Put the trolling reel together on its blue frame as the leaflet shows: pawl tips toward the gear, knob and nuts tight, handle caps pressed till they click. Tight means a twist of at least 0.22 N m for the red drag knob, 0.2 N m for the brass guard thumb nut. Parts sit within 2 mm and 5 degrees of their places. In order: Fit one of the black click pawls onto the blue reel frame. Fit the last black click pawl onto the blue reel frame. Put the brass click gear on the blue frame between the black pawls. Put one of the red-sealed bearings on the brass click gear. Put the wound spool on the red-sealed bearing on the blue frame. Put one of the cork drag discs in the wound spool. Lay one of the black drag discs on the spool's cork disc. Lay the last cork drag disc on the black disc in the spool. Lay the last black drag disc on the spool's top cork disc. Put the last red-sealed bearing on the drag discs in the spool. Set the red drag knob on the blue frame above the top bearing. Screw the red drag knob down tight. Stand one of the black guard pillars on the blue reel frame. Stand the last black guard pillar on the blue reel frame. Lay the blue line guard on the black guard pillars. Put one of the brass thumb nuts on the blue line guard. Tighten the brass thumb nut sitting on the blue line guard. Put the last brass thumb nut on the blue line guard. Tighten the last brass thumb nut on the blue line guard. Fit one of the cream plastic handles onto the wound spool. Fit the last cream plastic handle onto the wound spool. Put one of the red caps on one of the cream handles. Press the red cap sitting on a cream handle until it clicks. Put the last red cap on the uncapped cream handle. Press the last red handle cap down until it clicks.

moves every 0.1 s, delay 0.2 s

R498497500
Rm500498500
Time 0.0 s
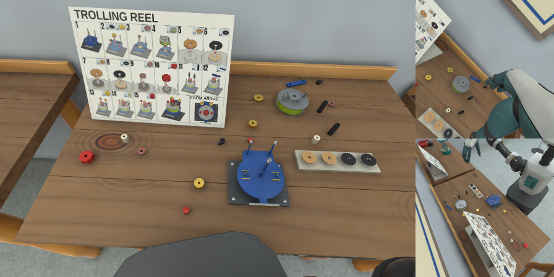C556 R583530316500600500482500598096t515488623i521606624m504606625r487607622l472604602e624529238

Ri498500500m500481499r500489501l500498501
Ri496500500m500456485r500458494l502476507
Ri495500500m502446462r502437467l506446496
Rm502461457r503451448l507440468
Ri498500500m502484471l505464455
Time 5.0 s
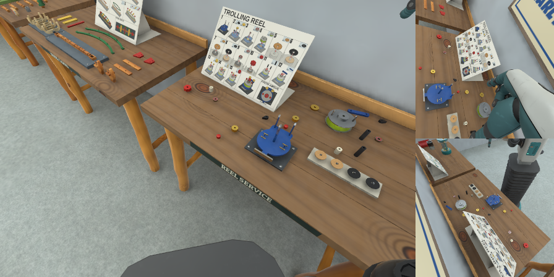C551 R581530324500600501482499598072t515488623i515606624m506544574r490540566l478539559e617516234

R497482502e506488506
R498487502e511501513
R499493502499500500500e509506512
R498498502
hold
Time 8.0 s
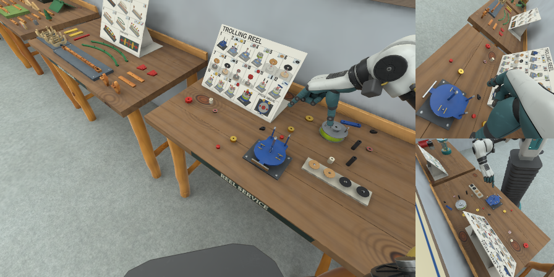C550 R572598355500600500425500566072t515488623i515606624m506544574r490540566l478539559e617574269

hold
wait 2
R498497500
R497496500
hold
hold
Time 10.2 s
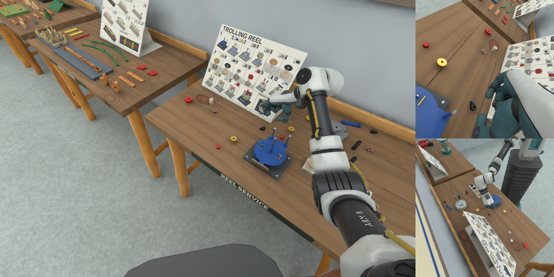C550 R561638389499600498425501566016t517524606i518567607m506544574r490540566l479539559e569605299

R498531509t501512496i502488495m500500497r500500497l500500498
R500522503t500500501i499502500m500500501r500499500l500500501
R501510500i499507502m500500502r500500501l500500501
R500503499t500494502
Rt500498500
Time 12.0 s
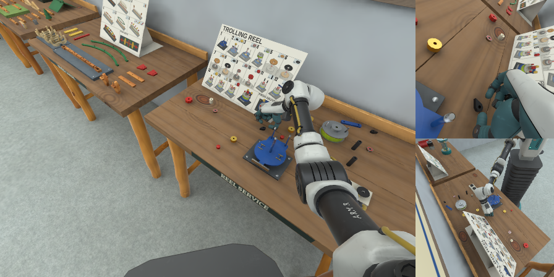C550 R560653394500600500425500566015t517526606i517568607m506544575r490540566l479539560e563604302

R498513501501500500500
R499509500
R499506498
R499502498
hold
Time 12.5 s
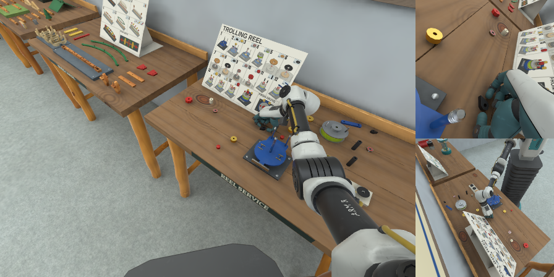C550 R560660395500600500425500566015t517526606i517568607m506544575r490540566l479539560e562602304

R499500498
hold
Ri499500501
Rt500505500i500496501
hold
Ri500496500
Ri500496500
Rt500501500i500496500
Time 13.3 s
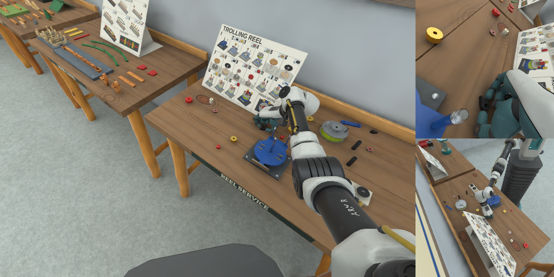C550 R560660395500600501425499566009t517530606i518565607m506544575r490540566l479539560e562602304

Rt500502501i500496501
Rt500503501i500496501
Rt501500500i500500501
Rt500501499i500499499m500500499r500500499l500500499
Rt501502498i501498498m500500497r500500497l500500497
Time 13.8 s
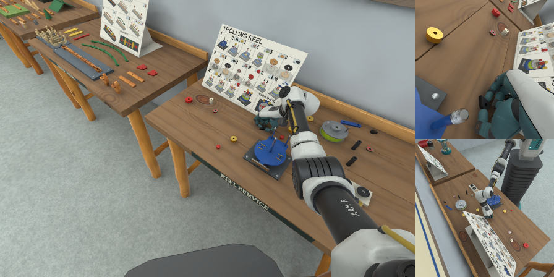C550 R560660395500600501425499566005t517532607i518560608m506544575r490540566l479539560e562602304

hold
Rt500503499i500496499m500500497r500500497l501500497
Rm500500497r500500497
Rm500500497l501501498
Rm500500497r500500497l500500498
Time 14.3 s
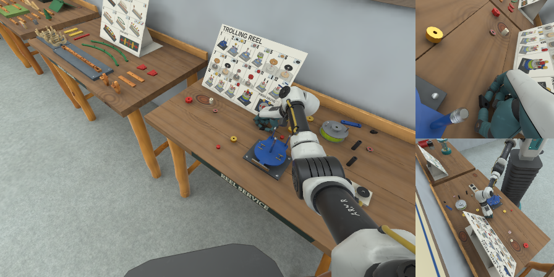C550 R560660395500600500425499566004t518533606i518560607m506544571r490540562l479539556e561602304

hold
R500499498m500500497r499501498l500501498
R500498498
R500495498
R500491498m500501499r500502499
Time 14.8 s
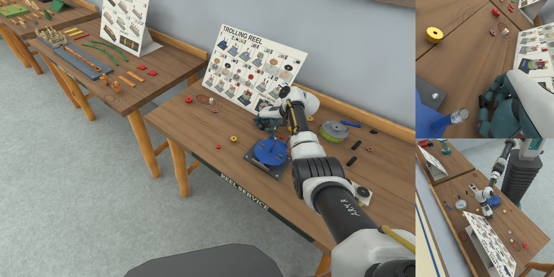C550 R560660395500600500425500566004t517533606i518560607m507544566r490541558l479541553e562602304

R500482498500501500500t500501499i500498499m500501500r500501500
R501473496500503500500m500500501r500500501l500500501
R508466492500506500500m500499502r500500502
R518462484499510500500l500499502
R527461477499514500500
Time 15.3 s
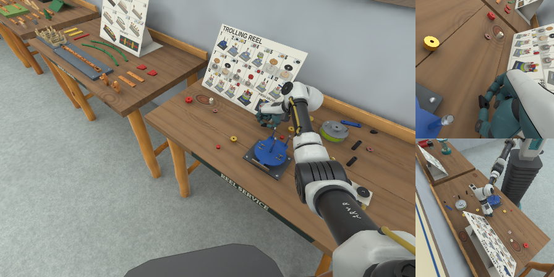C550 R561651394500600500428500569004t517533606i518560607m507544566r490541559l478541553e565605301

R531463471500517500500
R531467468500518500500i500497499
R527471467500519501500t500502500i500496499l501501499
R518474464499519501500t500503499i501496498m500501499r500500499
R506479460499519500500i501495498r500500498l500501498
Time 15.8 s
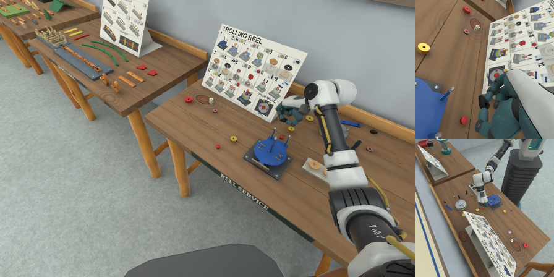C550 R576634380500600501451500587004t517533606i518560608m507543567r490542560l478540555e585609284

R492485457500519500500m500501498
R479491456500519500500
R472500459500518501500r500501499
R471511464499517501500
R475523471499515501500
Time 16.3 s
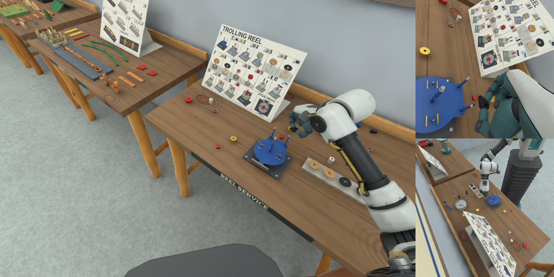C550 R572628360500600501482499598004t517533606i518560607m507545565r490542558l478541553e599608264

R482532481499512500500
R490534490499509500500
R495528495
R498518498500502499500i500497499
R499508500t500502499m500499501r500499501l501499501
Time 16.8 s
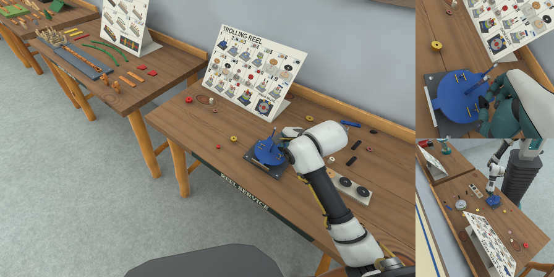C550 R565642350499600500501500600004t517533606i518560608m507545565r490543557l478541553e583624254

Rm500499502r500499502
Rl501499502
Rm500500502
hold
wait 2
R498499501
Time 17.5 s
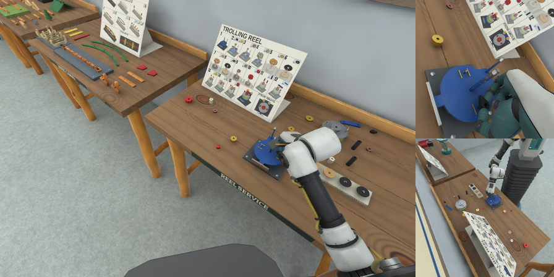C550 R564645350500600500502500600004t517533606i518560608m507544568r490542560l479540555e580625253

hold
hold
R499498500
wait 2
R500500500500502500500
R501501500500503500500
R500502499
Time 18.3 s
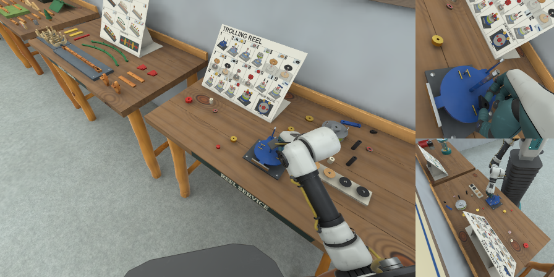C550 R564645351500600500502500600004t517533606i518560608m507544568r490542560l479540555e580625253

R500502499500501500500
R499502500
R499502500
R499502500
R499503499
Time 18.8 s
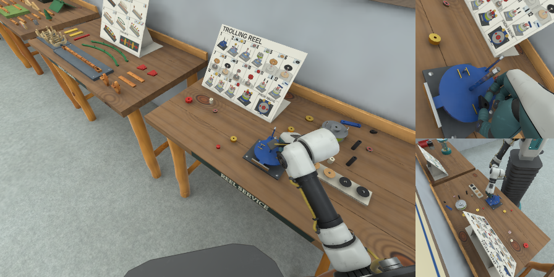C550 R565646351500600500505500600004t517533606i518560608m507544568r490542560l479540555e579626253

R499504499
R499504500
hold
hold
hold
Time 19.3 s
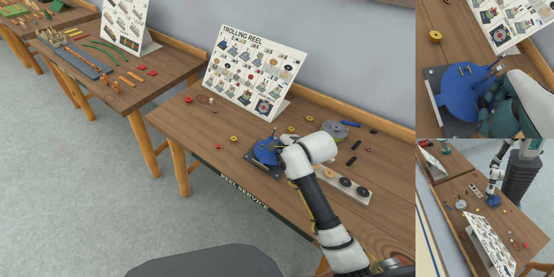C550 R565648351500600500505500600004t517533606i518560608m507544568r490542560l479540555e578626252

hold
Rt500501500i500498499r500500501
Ri500499500r500500501
Rt500499500i500501500r500500499
Rt500496501i500503500r500500499
Rt500495501i499505500
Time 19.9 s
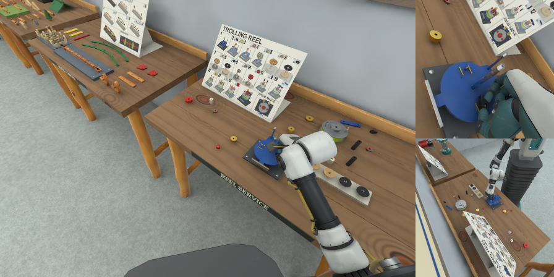C550 R565648351500600500505500600005t517532607i518560608m507544568r490542560l479540555e578626252

Rt500494499i499507500m500500503r500500502l500500502
Rt500495499m500500505r500498503
Ri499504500m500500505r500498503
Rt500501500i500501500r500499503l500500502
Ri500499500m500500502
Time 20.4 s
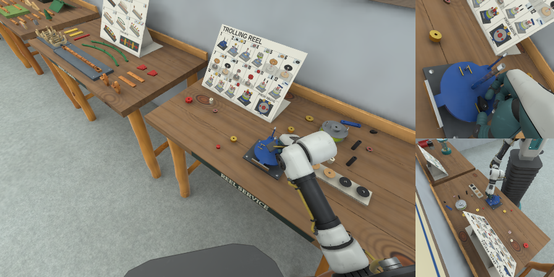C550 R565649351500600500505500600015t517525606i517568608m507544572r491540562l479540556e578626252

Rr500500502l500500502
hold
Rr500500501
Rl500499501
R499497499t500499500i500501500
R499493499
R499489500
R498487500
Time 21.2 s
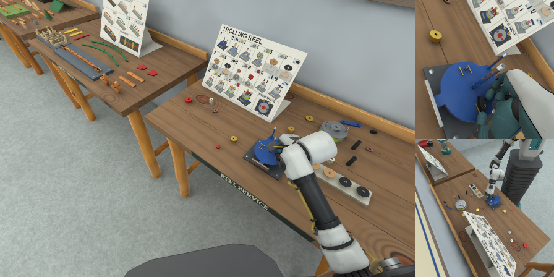C550 R565648350500600500505500600014t517526606i517568608m507544574r491540566l478539560e578626252

R499481500500500498500
R500472500500499496500
R503461502500497492500
R507455504499496489500
R514457507499496487500
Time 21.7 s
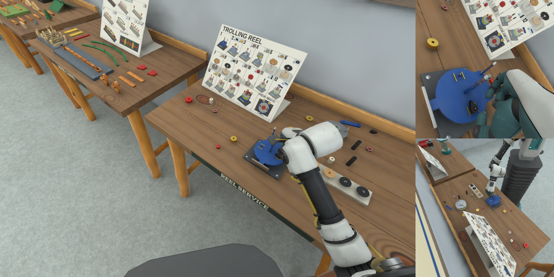C550 R565638351503600500504499600015t517526606i517568608m507544574r491540566l478539560e580625255

R523468509499496486500
R532481511500495484500
R538495513501495483500
R541505514501494482500
R541509514501494482500
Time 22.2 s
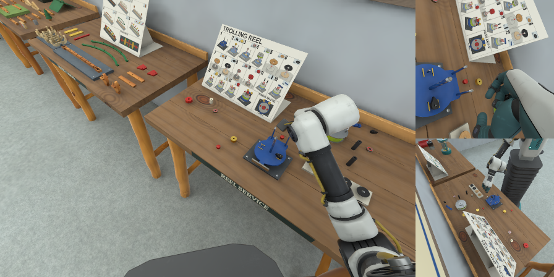C550 R580623356531595502495500600015t517526606i517568608m507544574r491540566l478539560e586618266

R541510514502494482500
R543510514503494481500
R544511514503494481500
R545512515503494482500
R546513515503495483500
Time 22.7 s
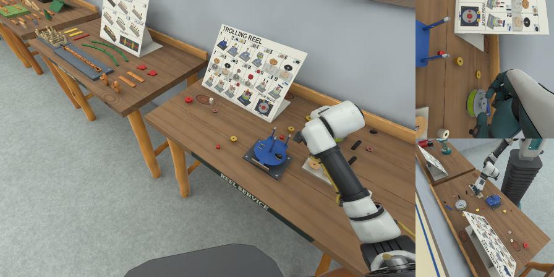C550 R603628364558581509485500599015t517526606i517568608m507544574r491540566l478539560e594614263

R544514515504496486500
R536514512503496489500
R523513507502497493500
R511509504
R503504501501500498500
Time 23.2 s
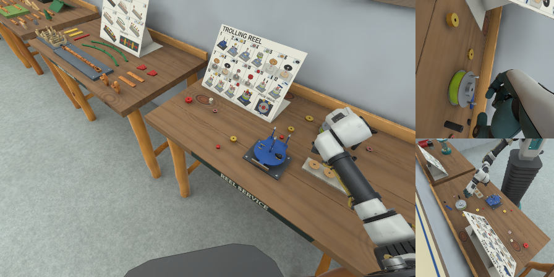C550 R623634371573566516478501598015t517526606i517568608m507544574r491540566l478539560e597612261

R500500500
hold
hold
B501497500
B504487499
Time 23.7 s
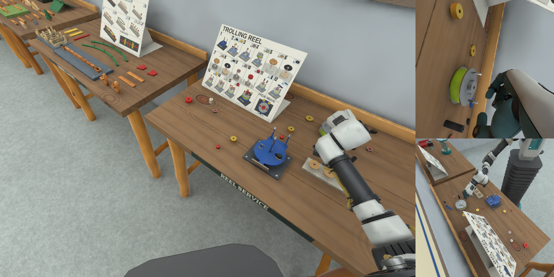C550 R625636372575564517478500597015t517526606i517568608m507544574r491540566l478539560e596612261

B508473498
B511461497
B514454497
B514453497
B513457497
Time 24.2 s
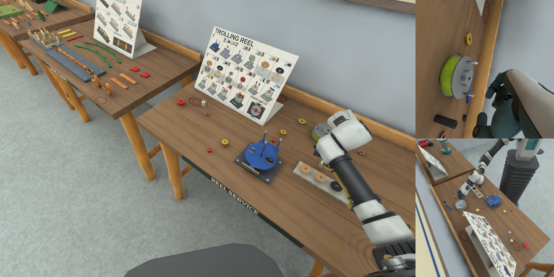C550 R626636372575564517478500597015t517526606i517568608m507544574r491540566l478539560e597612262

B511465497
B507478498
hold
hold
hold
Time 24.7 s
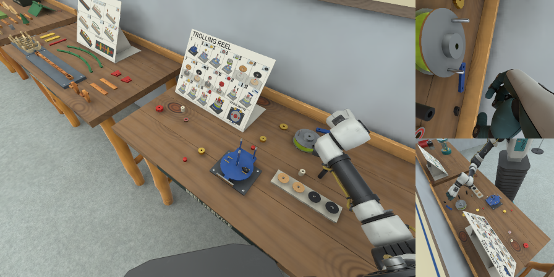C550 R623637371575564517477500597015t517526606i517568608m507544574r491540566l478539560e594613260

hold
hold
hold
hold
hold
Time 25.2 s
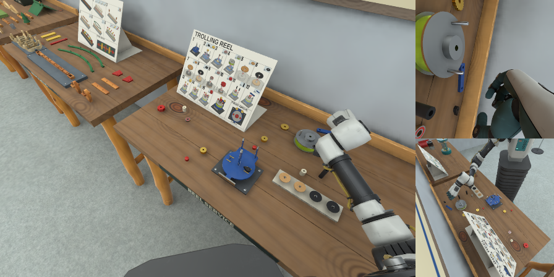C550 R625637372575564517478500597015t517526606i517568608m507544574r491540566l478539560e596612261

hold
hold
R500498500
R506497502500499500500
R514497505
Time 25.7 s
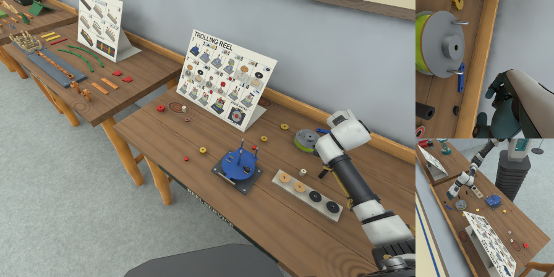C550 R625636372575564517478500597015t517526606i517568608m507544574r491540566l478539560e596612261

R525506508500497500500
R534517511500495500500
R539524513500494500500
R536526512501494500500
R522523508501496500500
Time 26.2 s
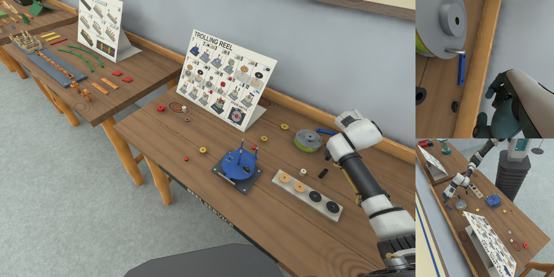C550 R639642377574564521472501596015t517526606i517568608m507544574r491540566l478539560e598609265

R509519503
R500510500
R499503499500499500500
hold
hold
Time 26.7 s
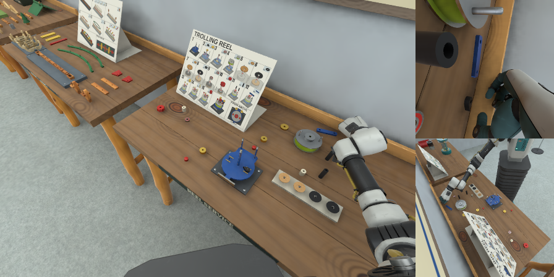C550 R645651379572564524468500595015t517526606i517568608m507544574r491540566l478539560e595610269

R499498499
hold
hold
R499497498
hold
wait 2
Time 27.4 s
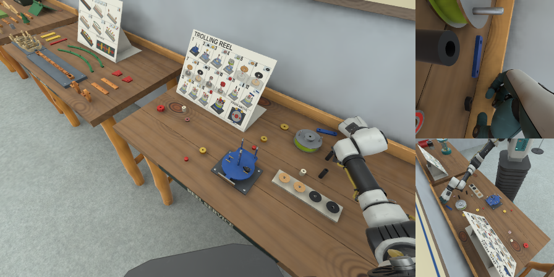C550 R645651379572565525468500595015t517526606i517568608m507544574r491540566l478539560e595610269

R500506500
R501513500
R501516500
R500512500
R499508499
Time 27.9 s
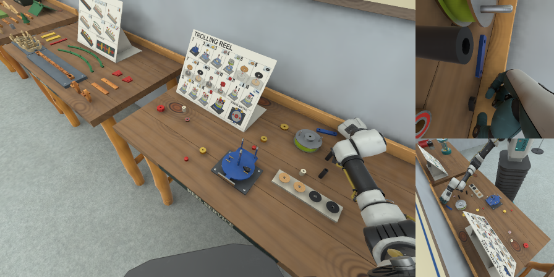C550 R646655379572565525468500595015t517526606i517568608m507544574r491540566l478539560e593611271

R498504499
R499500499
hold
hold
hold
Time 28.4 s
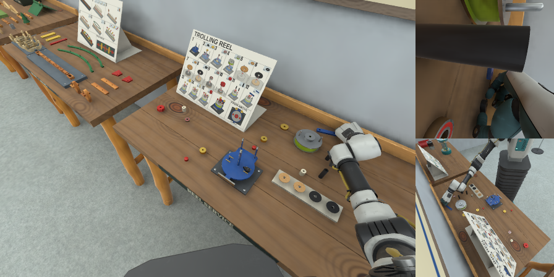C550 R646658379572565525468500595015t517526606i517568608m507544574r491540566l478539560e591612272

Rt500505500i500495500
R499498499
Ri501495500
Ri501495500
Ri501495500
Rt500502500i500495500
Rt501499500i500499500
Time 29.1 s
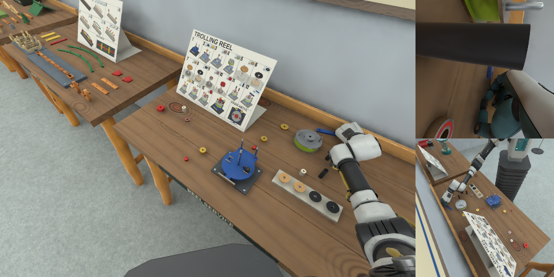C550 R646658379572565525468500595007t517531606i518562608m507544574r491540566l478539560e591612272

Rt501502499i500498499m500500498r499501499l501500499
Rm500500497r500500497l501500497
Rt500503499m500500497r500500497
Ri500497499m500500497r500500497l500500498
Rm500500497l500501498
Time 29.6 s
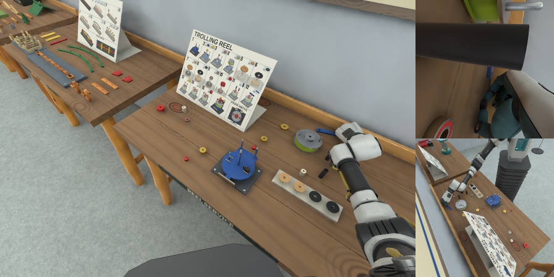C550 R646658379572565525468500595005t517532606i518560608m507544572r490540564l479539558e591612272

Rr500501499
hold
R499498499
R499496499
R499493499
R499489499
